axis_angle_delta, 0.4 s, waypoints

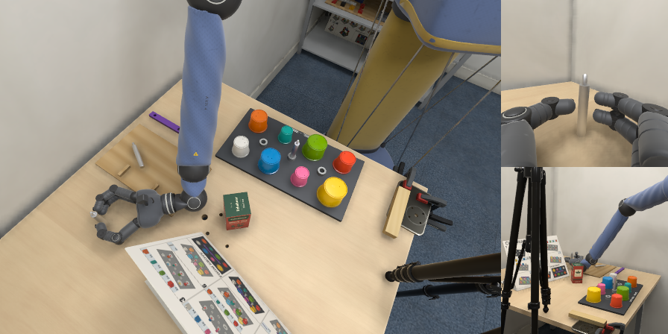R 613 -1047 55, 29 -96 -2, -96 -29 0, 27, tips 0 -26 158, 15 24 160, -15 25 160. Base. Camera 831 -669 783, -49 4 -87, -4 100 7

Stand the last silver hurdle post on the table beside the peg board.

position: 0.0 0.1 0.2; rotation: 0.99 0.12 -0.06 0.3; gripper: 2.8; thumb: 0.0 0.0 0.0; index: 0.0 0.0 0.0; middle: 0.0 0.0 0.0
base: 0.0 0.0 0.0
